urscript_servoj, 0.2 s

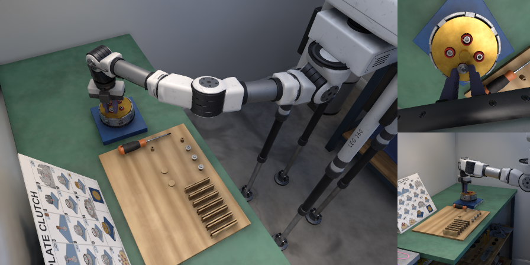R joints 5 96 100 59 80 84 58, 790 -369 105, 1 0 -100, -86 51 -1, 19. Torso joints 669. Base. Camera 932 410 933, -35 -52 -78, -87 49 7
servoj([0.0846, 1.6713, 1.7515, 1.0337, 1.3971, 1.4645, 1.0057])
rq_move(210)
set_torso([0.669])
set_base([0.000, 0.000, 0.0000])

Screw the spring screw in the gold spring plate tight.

servoj([0.0886, 1.6589, 1.7310, 1.0241, 1.4144, 1.4751, 1.4866])
rq_move(255)
set_base([0.000, 0.000, -0.0004])
